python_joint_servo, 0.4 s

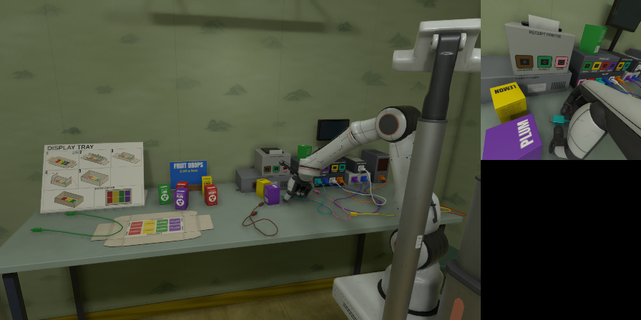R joints -19 13 116 -75 25 117, 687 161 820, 29 31 -91, 79 -61 5, 17, tips 24 39 155, 24 93 157, 9 61 105, -14 57 93, -31 56 84. Torso joints 344. Base. Camera -563 670 1391, 94 -21 -27, -21 -98 1
arm.servo_j([-0.325, 0.223, 2.033, -1.301, 0.435, 2.037])
arm.gripper.move(0.017)
arm.move_thumb(0.024, 0.039, 0.155)
arm.move_index(0.024, 0.093, 0.157)
arm.move_middle(0.009, 0.061, 0.105)
arm.move_ring(-0.014, 0.057, 0.093)
arm.move_little(-0.031, 0.056, 0.084)
torso.move(0.344)
base.move(0.000, 0.000, 0.000)

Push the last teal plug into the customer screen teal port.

arm.servo_j([-0.313, 0.214, 2.051, -1.333, 0.423, 2.064])
arm.gripper.move(0.022)
arm.move_thumb(0.020, 0.034, 0.157)
arm.move_middle(0.009, 0.062, 0.106)
